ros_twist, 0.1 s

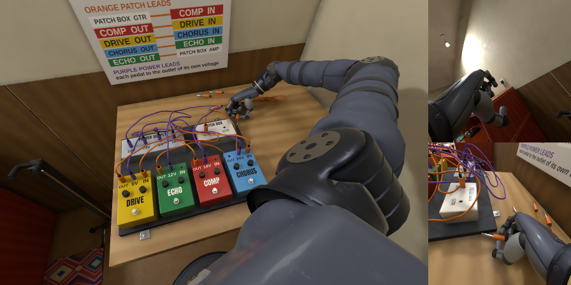R 413 -511 -3, -22 40 -89, 88 47 0, 6, tips 18 31 107, 18 61 108, 6 43 74, -10 40 66, -22 39 60. L 521 285 229, 86 0 -50, -50 0 -86, 33, tips 15 -13 110, 15 -80 110, 7 -43 74, -10 -40 66, -21 -39 60. Base. Head -46 52. Camera 102 -54 539, 43 -44 -79, -72 -69 0

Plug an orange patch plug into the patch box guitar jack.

right_twist: {linear: {x: 0.000, y: 0.000, z: 0.000}, angular: {x: 0.00, y: 0.00, z: 0.00}}
right_gripper: {position: 0.002}
right_thumb: {thumb_x: 0.000, thumb_y: 0.014, thumb_z: 0.000}
right_index: {index_x: 0.003, index_y: -0.014, index_z: 0.001}
right_middle: {middle_x: 0.000, middle_y: 0.000, middle_z: 0.000}
right_ring: {ring_x: 0.000, ring_y: 0.000, ring_z: 0.000}
right_little: {little_x: 0.000, little_y: 0.000, little_z: 0.000}
left_twist: {linear: {x: 0.000, y: 0.000, z: 0.000}, angular: {x: 0.00, y: 0.00, z: 0.00}}
left_gripper: {position: 0.034}
left_thumb: {thumb_x: 0.000, thumb_y: 0.000, thumb_z: 0.000}
left_index: {index_x: 0.000, index_y: 0.000, index_z: 0.000}
left_middle: {middle_x: 0.000, middle_y: 0.000, middle_z: 0.000}
left_ring: {ring_x: 0.000, ring_y: 0.000, ring_z: 0.000}
left_little: {little_x: 0.000, little_y: 0.000, little_z: 0.000}
cmd_vel: {linear: {x: 0.000, y: 0.000}, angular: {z: 0.00}}
head: {pan: 0.00, tilt: 0.00}
